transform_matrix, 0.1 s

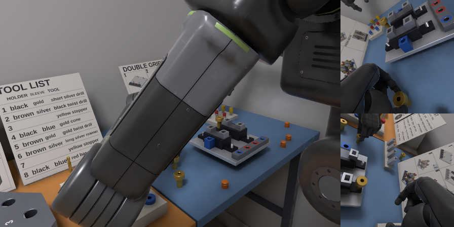R 535 -136 152, 0 0 -100, 25 97 0, 21, tips 15 22 124, 15 73 125, 6 44 74, -10 40 66, -22 39 60. L 387 161 41, 0 0 -100, -53 85 1, 12, tips 15 -29 125, 16 -66 125, 7 -45 63, -10 -41 57, -22 -41 51. Base. Camera -187 456 425, 84 -42 -36, -46 -88 -4
right matrix: -0.968 0.251 -0.002 0.535 0.251 0.968 -0.004 -0.136 0.000 -0.005 -1.000 0.152; gripper: 0.021; thumb: 0.015 0.022 0.124; index: 0.015 0.073 0.125; middle: 0.006 0.044 0.074; ring: -0.010 0.040 0.066; little: -0.022 0.039 0.060
left matrix: -0.845 -0.535 -0.004 0.387 -0.535 0.845 0.004 0.161 0.001 0.006 -1.000 0.041; gripper: 0.012; thumb: 0.015 -0.029 0.125; index: 0.016 -0.066 0.125; middle: 0.007 -0.045 0.063; ring: -0.010 -0.041 0.057; little: -0.022 -0.041 0.051
base: 0.000 0.000 0.000

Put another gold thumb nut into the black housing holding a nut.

right matrix: -0.968 0.251 -0.002 0.536 0.251 0.968 -0.004 -0.136 0.001 -0.004 -1.000 0.152; index: 0.015 0.072 0.125; little: -0.021 0.039 0.060
left matrix: -0.845 -0.535 -0.004 0.387 -0.535 0.845 0.004 0.160 0.001 0.006 -1.000 0.041; gripper: 0.000; thumb: 0.017 -0.047 0.119; index: 0.018 -0.049 0.120; middle: 0.007 -0.044 0.063; ring: -0.011 -0.041 0.057; little: -0.022 -0.042 0.050
